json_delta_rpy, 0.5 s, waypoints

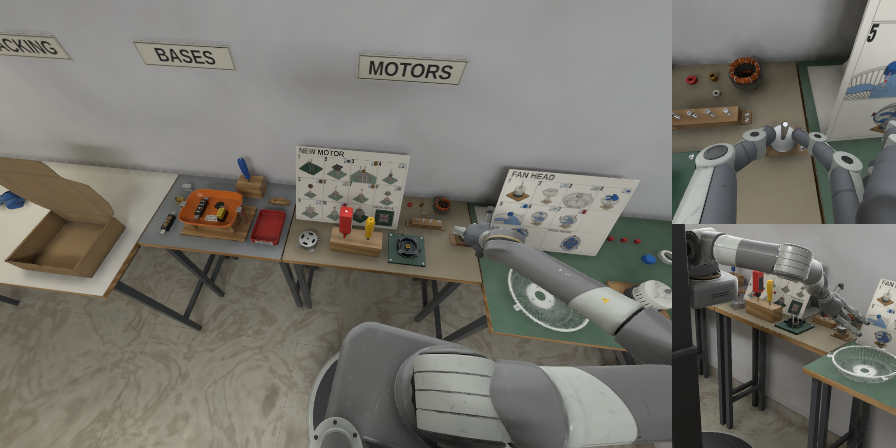R 639 -176 81, 66 0 -75, 1 -100 0, 20, tips 0 -23 176, 30 124 157, 0 21 178, -30 125 157. Base. Camera 9 174 911, 54 14 -83, 26 -97 0

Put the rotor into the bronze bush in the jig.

{"arm": {"position": {"x": 0.0, "y": 0.0, "z": 0.1}, "grip": 0.02, "thumb": {"thumb_x": 0.0, "thumb_y": 9.0, "thumb_z": 0.0}, "index": {"index_x": 0.0, "index_y": 0.3, "index_z": -0.2}, "middle": {"middle_x": 0.0, "middle_y": -9.2, "middle_z": 0.0}, "ring": {"ring_x": 0.0, "ring_y": -0.2, "ring_z": -0.1}}}
